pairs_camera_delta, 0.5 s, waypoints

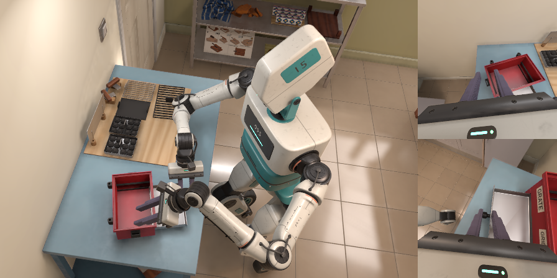R -86 246 1539, 0 92 38, -99 7 -16, 27. L -227 252 1299, -75 35 57, 3 -83 55, 40. Base. Camera 1434, 8 -60 -80

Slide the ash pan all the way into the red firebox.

R: position x=-1 y=-1 z=-2 rotation rx=-0.5 ry=-0.7 rz=+0.5 grip=-27 | L: position x=-64 y=+44 z=+63 rotation rx=-1.8 ry=-3.4 rz=-11.5 | base forward=+0 left=+0 turn_left=+0.0
